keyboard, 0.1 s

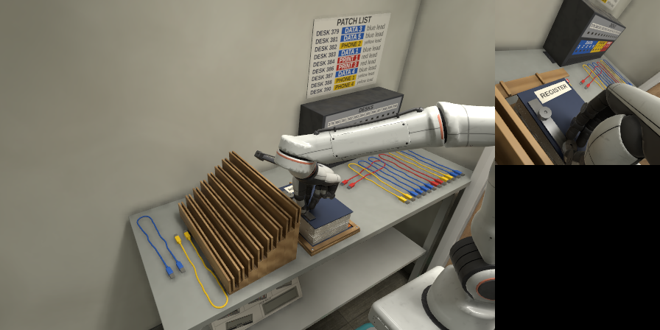R 172 579 694, 0 100 3, 63 -2 78, 13, tips 21 47 176, 33 83 177, 9 81 177, -14 60 80, -31 59 73. Base. Camera 705, -1 53 85, 100 1 0

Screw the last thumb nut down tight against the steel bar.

> d1 e12 x13
